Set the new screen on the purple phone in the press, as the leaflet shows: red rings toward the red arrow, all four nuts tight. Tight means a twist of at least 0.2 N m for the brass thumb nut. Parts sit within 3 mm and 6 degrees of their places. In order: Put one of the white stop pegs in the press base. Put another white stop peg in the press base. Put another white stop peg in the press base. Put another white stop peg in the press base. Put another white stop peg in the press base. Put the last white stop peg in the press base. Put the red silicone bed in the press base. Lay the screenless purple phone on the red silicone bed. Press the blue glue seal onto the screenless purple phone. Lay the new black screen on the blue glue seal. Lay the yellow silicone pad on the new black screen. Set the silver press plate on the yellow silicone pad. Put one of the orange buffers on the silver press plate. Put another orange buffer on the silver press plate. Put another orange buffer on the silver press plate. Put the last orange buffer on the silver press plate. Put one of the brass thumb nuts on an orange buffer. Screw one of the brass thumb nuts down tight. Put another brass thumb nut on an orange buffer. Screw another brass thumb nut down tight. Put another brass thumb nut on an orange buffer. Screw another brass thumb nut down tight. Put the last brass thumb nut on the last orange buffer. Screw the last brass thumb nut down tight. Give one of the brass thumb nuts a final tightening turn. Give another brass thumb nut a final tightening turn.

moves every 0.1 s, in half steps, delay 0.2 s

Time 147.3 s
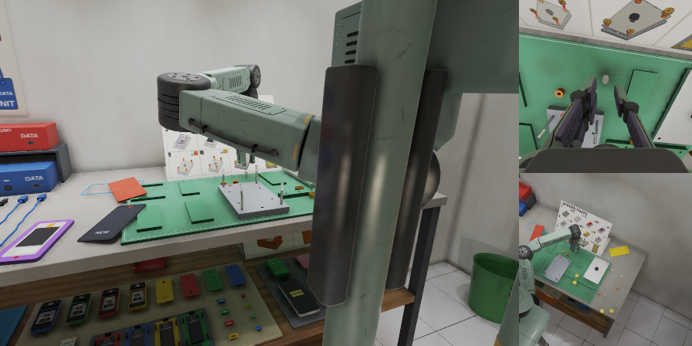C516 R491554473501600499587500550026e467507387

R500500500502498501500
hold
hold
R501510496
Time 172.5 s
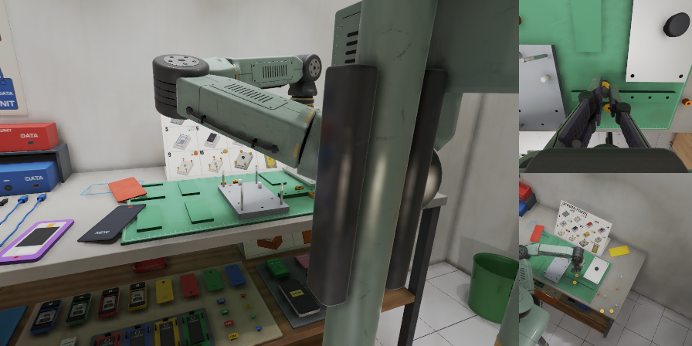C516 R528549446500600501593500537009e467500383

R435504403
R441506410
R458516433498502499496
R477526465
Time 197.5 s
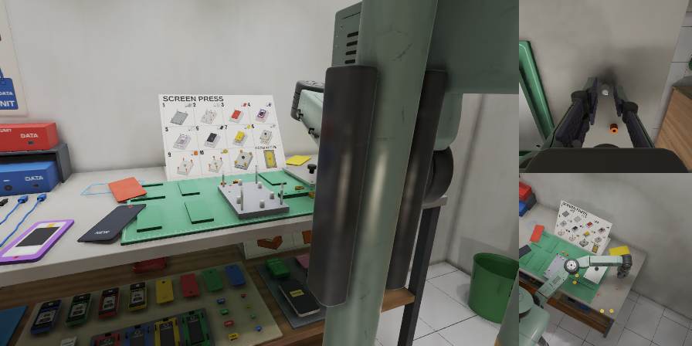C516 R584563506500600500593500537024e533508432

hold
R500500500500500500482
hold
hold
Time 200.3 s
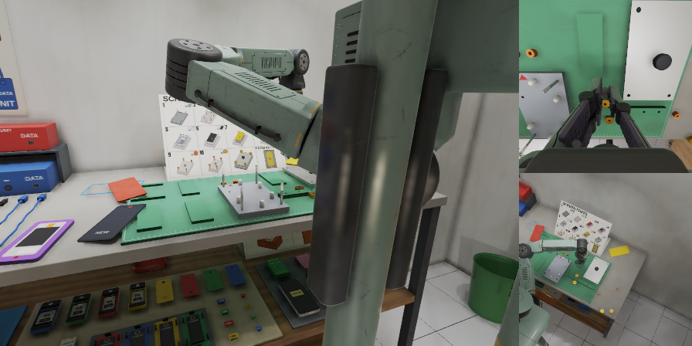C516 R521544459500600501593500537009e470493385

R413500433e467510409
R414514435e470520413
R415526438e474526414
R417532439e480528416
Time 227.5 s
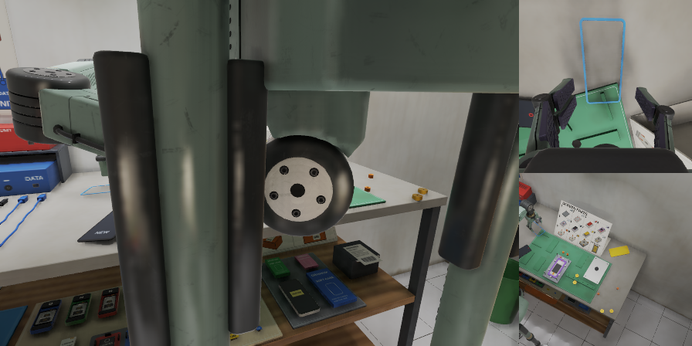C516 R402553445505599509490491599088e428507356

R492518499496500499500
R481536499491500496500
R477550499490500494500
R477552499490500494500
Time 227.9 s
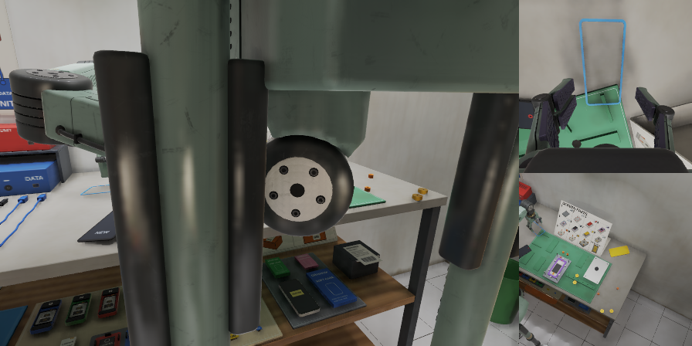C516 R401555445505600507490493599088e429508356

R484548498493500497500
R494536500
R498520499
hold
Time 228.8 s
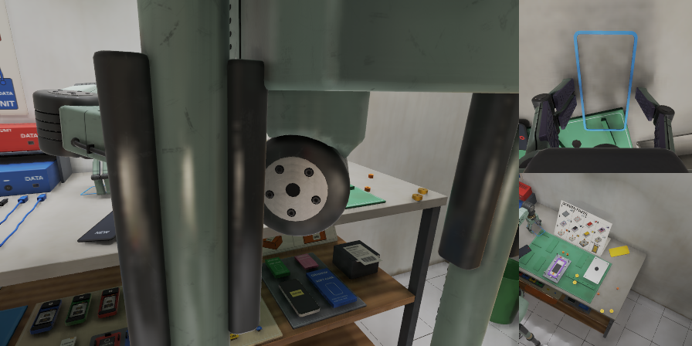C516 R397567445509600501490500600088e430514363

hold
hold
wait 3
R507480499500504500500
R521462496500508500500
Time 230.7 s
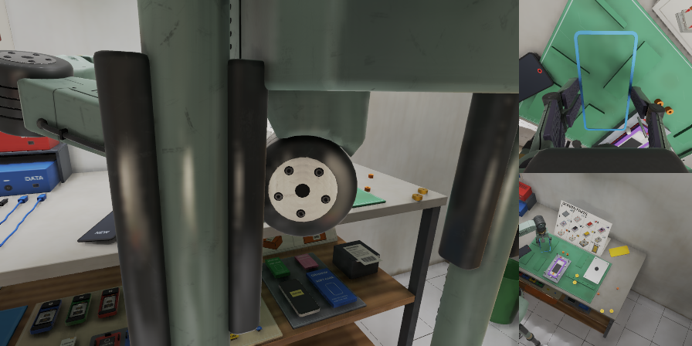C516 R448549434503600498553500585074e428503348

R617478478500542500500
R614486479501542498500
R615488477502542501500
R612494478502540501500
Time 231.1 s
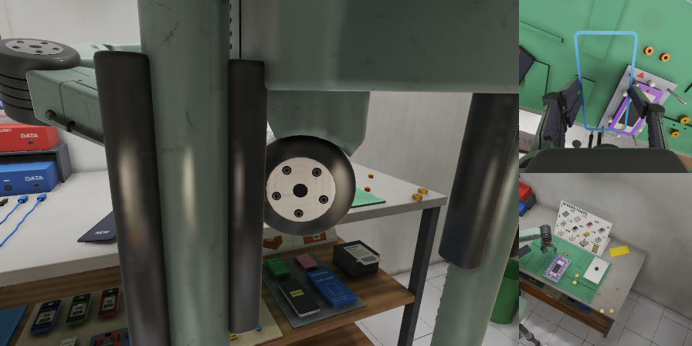C516 R470544430500600498576501565074e429499352

R591526483500534500500
R560558490501522498500e503520529
R527566496499512497500e497524514
R510552497
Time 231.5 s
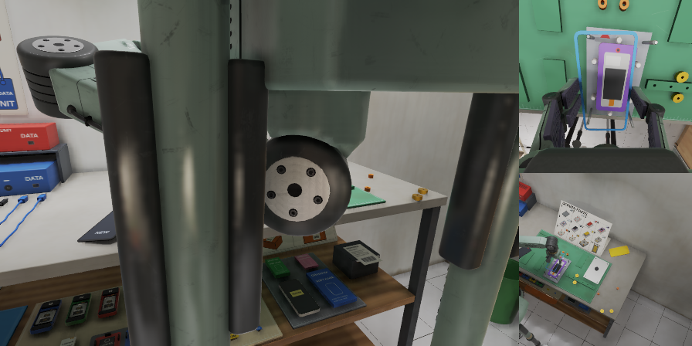C516 R493544425498600500591502541074e432498360

R503532499501500498500
hold
hold
hold
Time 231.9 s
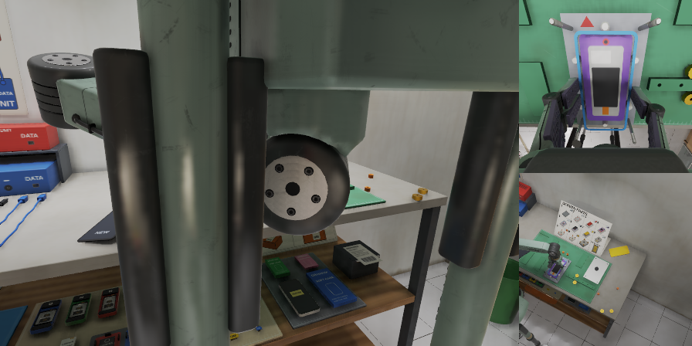C516 R496555424499600500593501537074e432502362

R499510502
R497522501
R498526499
R500520500
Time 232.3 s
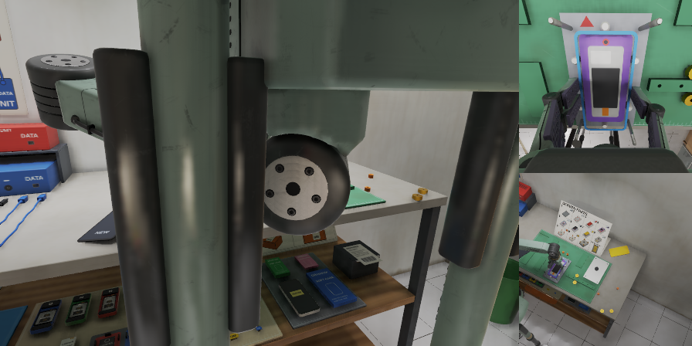C516 R496556424499600500593501537074e431503362

R500510500
hold
hold
R500500500497500501510
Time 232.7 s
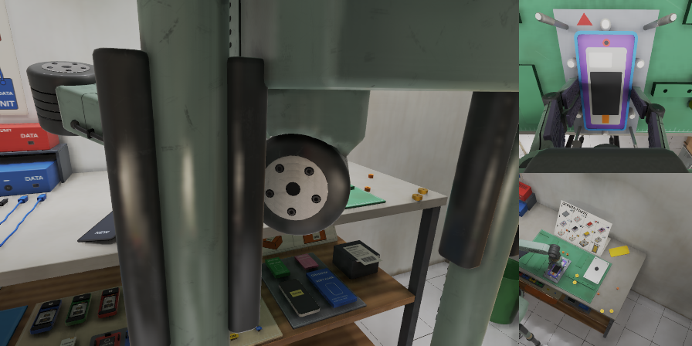C516 R496560424499600500593501537074e431505362

hold
R500502500500500500500
R500500500
hold
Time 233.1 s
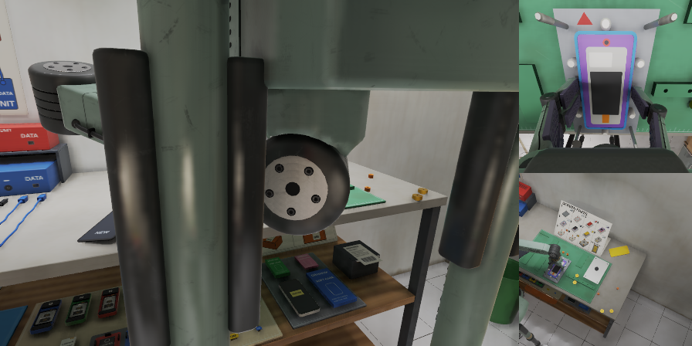C516 R496560424499600499593501537080e431505363

hold
hold
R491484496497490501500
R478470491496476500500
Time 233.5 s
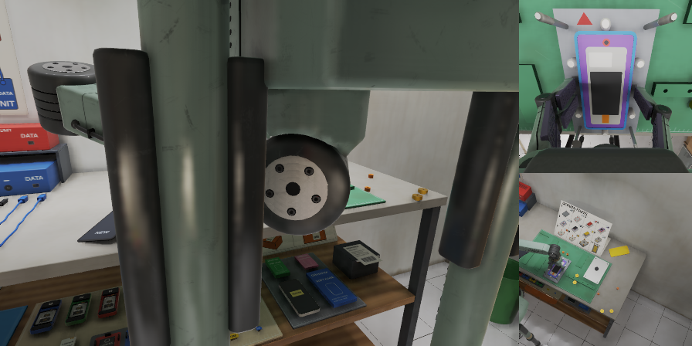C516 R496560424499600500593501537084e431505363

R450468480491446501500
R426476470487416499500
R413484465484400496500
R410488462483396493500
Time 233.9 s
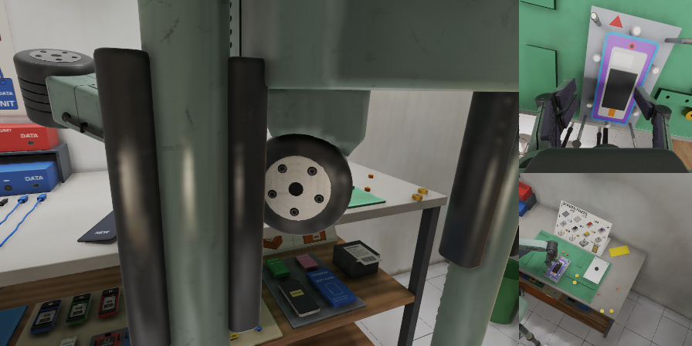C516 R489555422500600495579503561084e431501358

R410494462484398491500
R409496464487398488500e497490406
R411498464490398487500
R411498464493396486500
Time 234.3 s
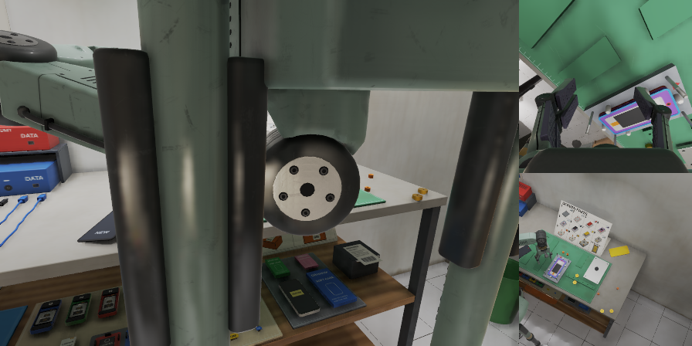C516 R470553414513598488516510598084e428498340

R412500467496398483500
R409500468499396482500
R408500465502396484500e525500396
R408498465504396484500
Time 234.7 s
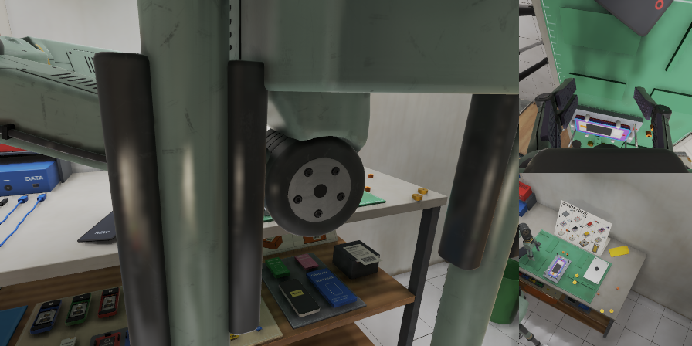C516 R451552407530596500447517583084e428498319

R411496469508400486500
R411498471511402489500
R429500474509422493500
R454500481506448496500
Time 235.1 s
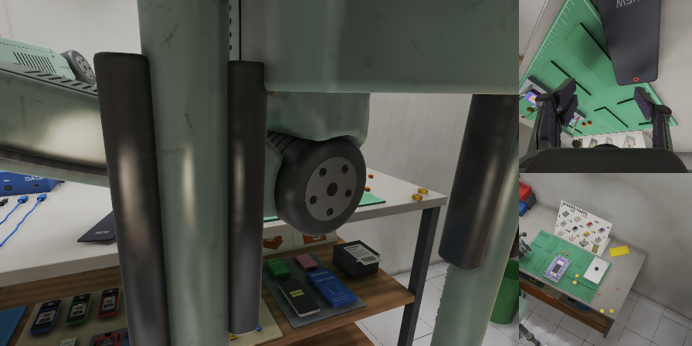C516 R432552400531591527406524525084e434499298

R475500492505472498500
hold
hold
hold
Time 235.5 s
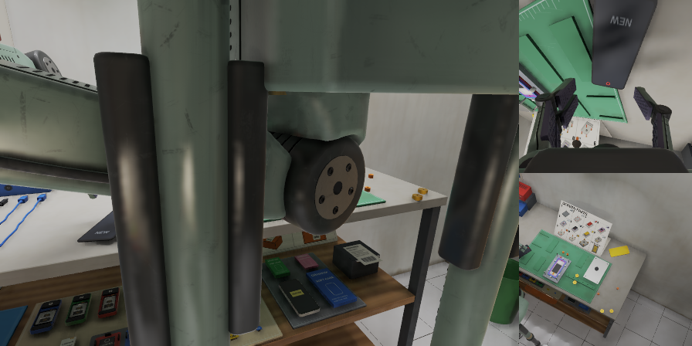C516 R423552397522589541404527494084e440498287

R502518490498506506500
R504536478498514510500
R506548470499518513500
R505550472500516511500
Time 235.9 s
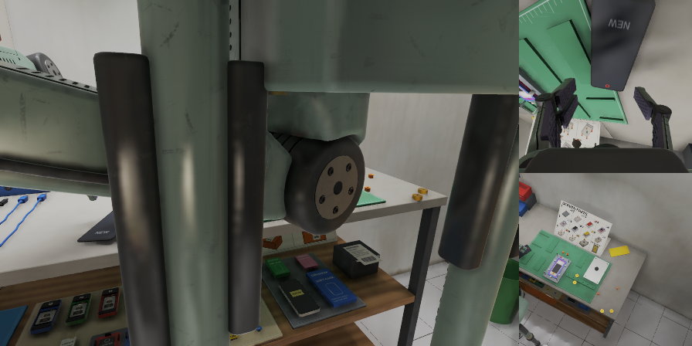C516 R423554395521590539403524497084e440499286

R503546482501510509500
R501538492
R501522498
hold
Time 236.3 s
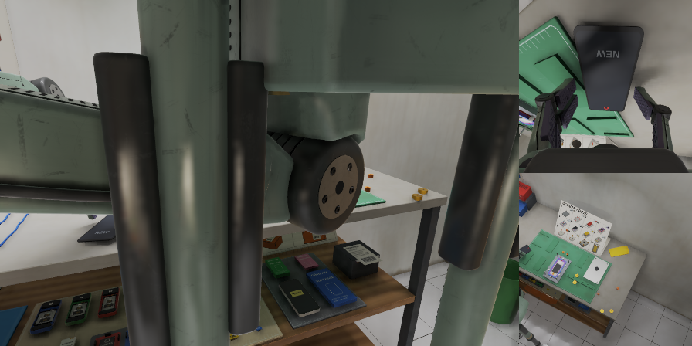C516 R424564391518591538402517506084e442503282

hold
R500500500498500499487
hold
hold
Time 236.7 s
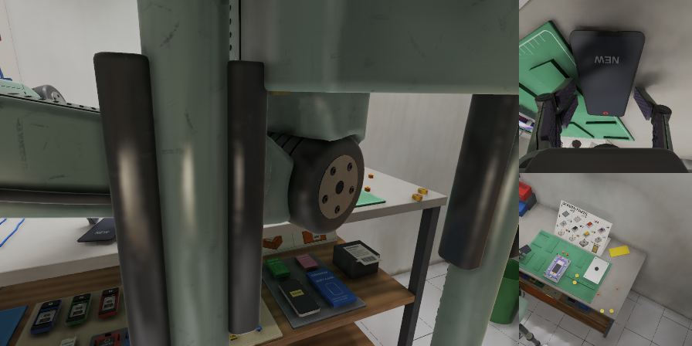C516 R424566391518591538402517506084e442504282

hold
R500500500
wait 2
R504482501e504484501
R512464507500498500500
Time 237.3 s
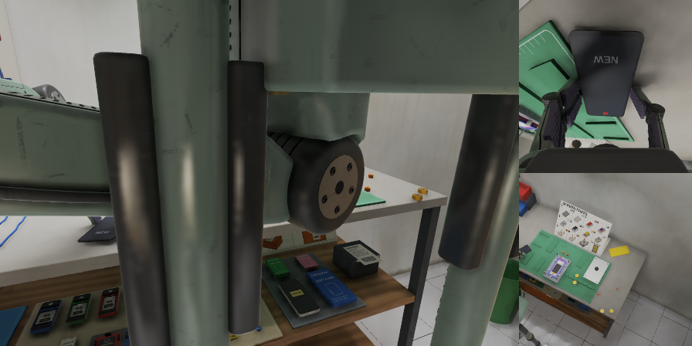C516 R424566391518591537402517506074e441504282

R541458521499494502500
R571464533499488504500
R589468542498486506500e500470517
R589470542499484504500e487496523
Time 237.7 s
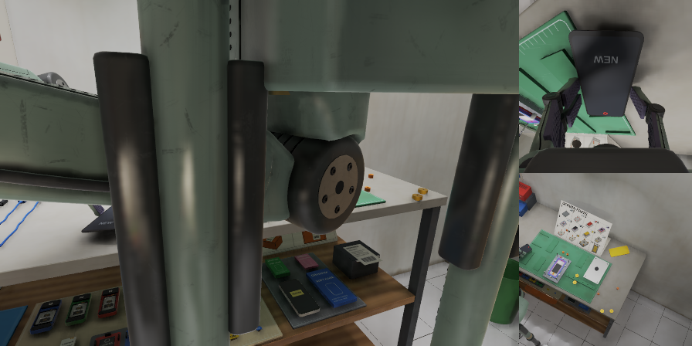C516 R428560392517591537402517504073e442499283

R591470543499484504500e480498533
R592468544499484504500e476494544
R592468544497486503500e471494557
R589470542497486503500e470490570
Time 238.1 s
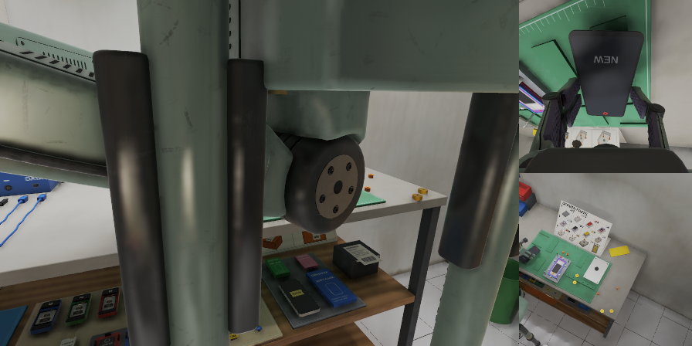C516 R446554401509592537401513492073e441495288

R591470543497484503500e468488584
R592470544497484503500e469486598
R592474544497484501500e468498612
R592480544497484501500e470510628
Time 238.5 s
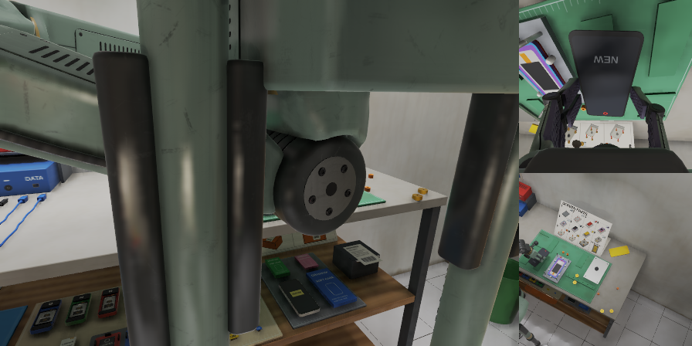C516 R465547410502593536402510481073e435492302

R594484544497484503500e483502640
R592494544497484503500e497498643
R573524533499488504500e504498614
R548554521499492502500e500522582
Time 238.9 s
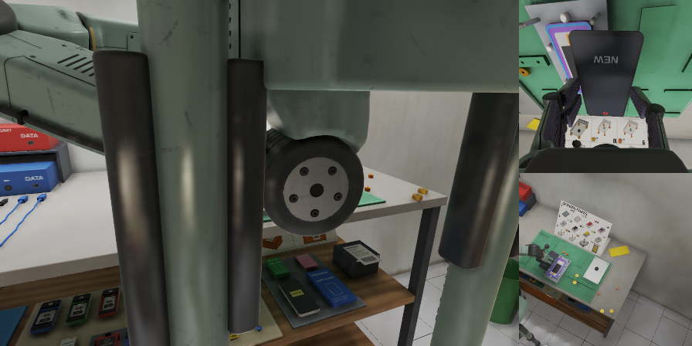C516 R485543419496594533405507470073e430492329

R522556511e491542548
R507546503e488544523
R500526500
hold
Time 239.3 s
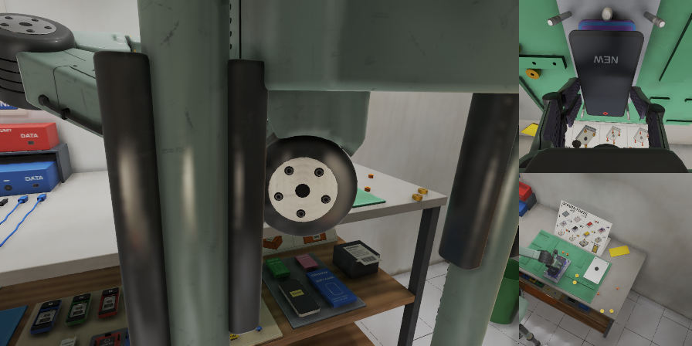C516 R496551424492594532407505463073e430495348

hold
hold
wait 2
R498500499
hold
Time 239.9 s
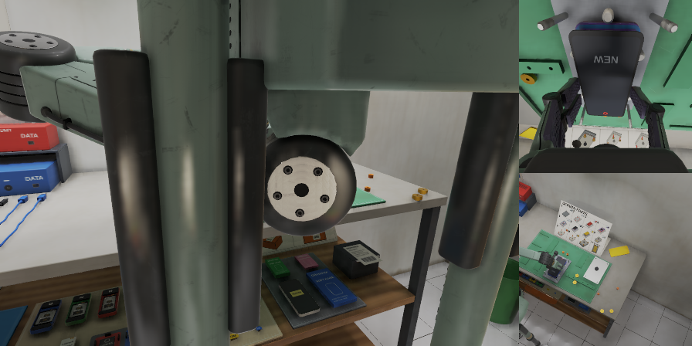C516 R496554424493594532407505464073e429498349

hold
hold
R498510499
R498522499
R498524499501498498500
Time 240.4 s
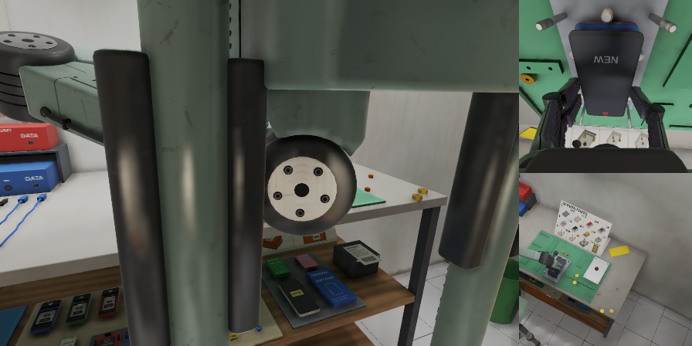C516 R496554424493594532407505464073e429498349

R500518500
R501510498
hold
R500500500
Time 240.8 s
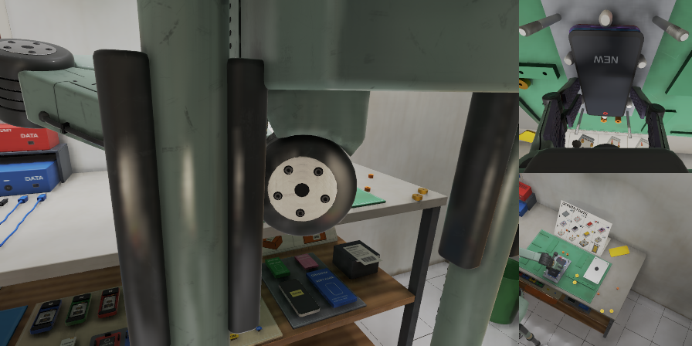C516 R496558424493594532407506463073e428500348

hold
R500500500500500500510
hold
hold
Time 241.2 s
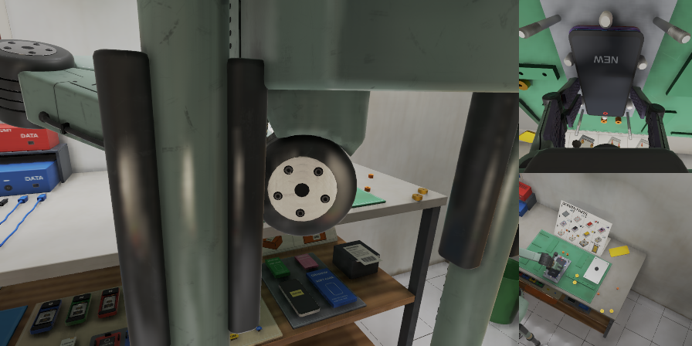C516 R496559424493594532407506463073e428500348

hold
hold
hold
R501484503498502499500
R504468506496508500500
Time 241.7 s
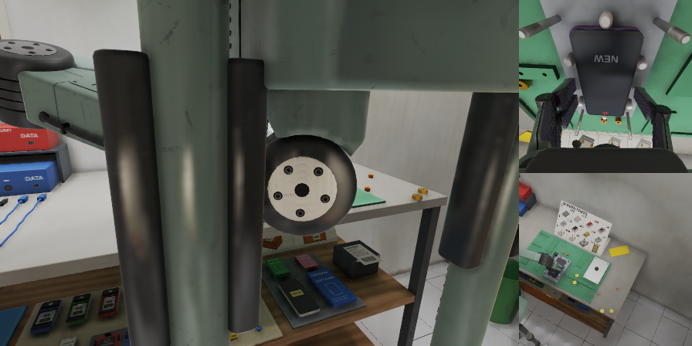C516 R496559424493594532407506463084e428500348

R516452519483528500500
R529444535470550499500
R537440547463562500500
R538446545462562502500
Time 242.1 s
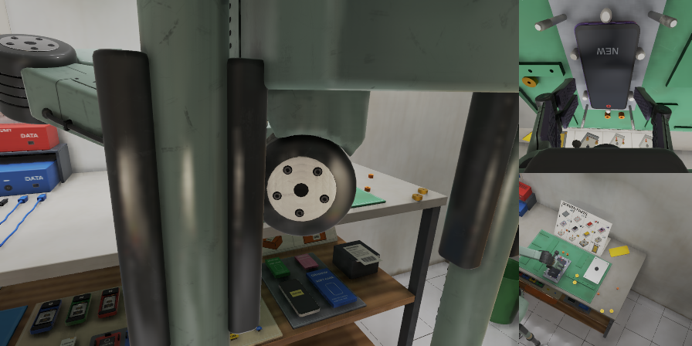C516 R497553425496596528405504471084e430498351

R529458535471550503500
R519472523481534505500
R509486510492516503500
hold
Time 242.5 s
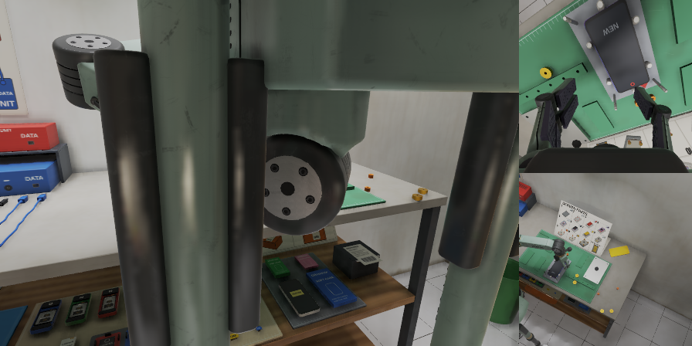C516 R504542434502600503401501512084e438495371

hold
hold
B500498500
B501495500
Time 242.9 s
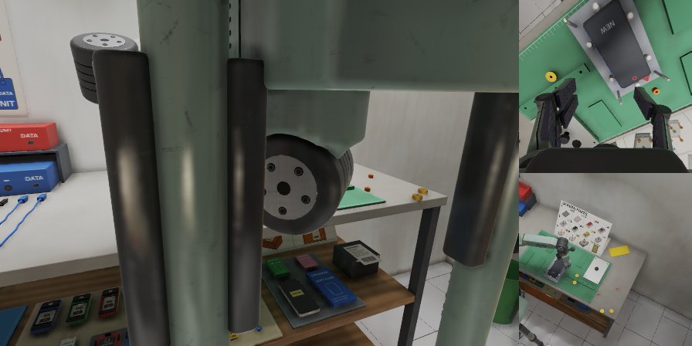C516 R505540436500600500402500519084e440494375

B502490500
B504485500
B504480500
B505475500
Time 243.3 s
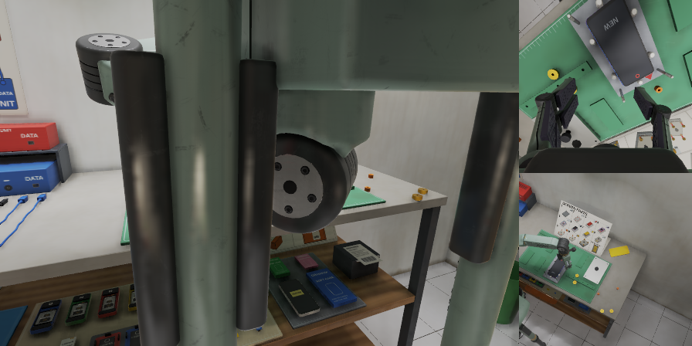C516 R508540437500600500402500519084e442494375

B506470500
B508467500
B508464501
B509461501
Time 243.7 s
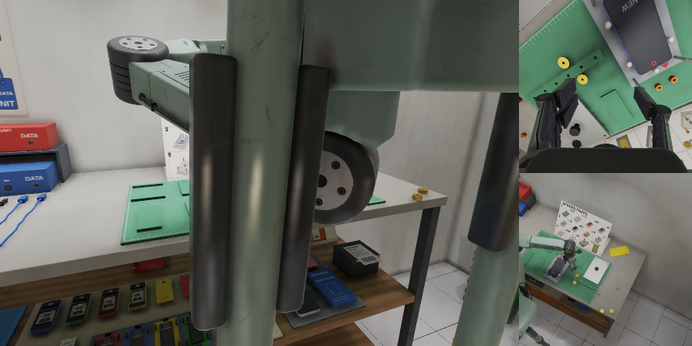C516 R517540443500600500402500519084e451494381

R500500500 B509458500
B509456500
B509456500
B510456500
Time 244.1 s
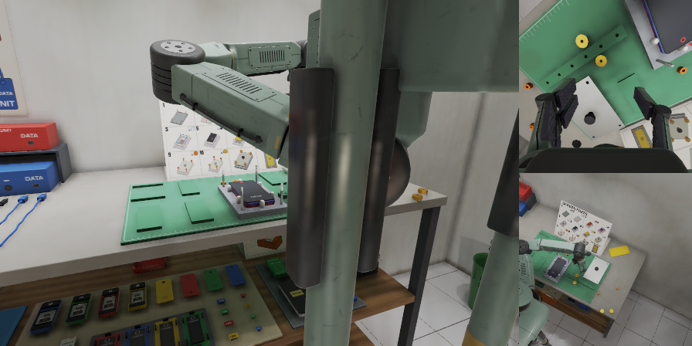C516 R531540452500600500402500518084e464494390

B510456500
B509457501
B509458501
B509461500
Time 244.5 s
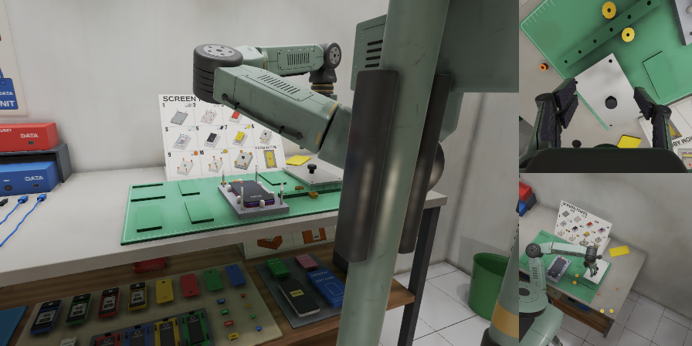C516 R547540463500600500402500518084e480494400

B508463500
B507466500
B506470500
B506474500
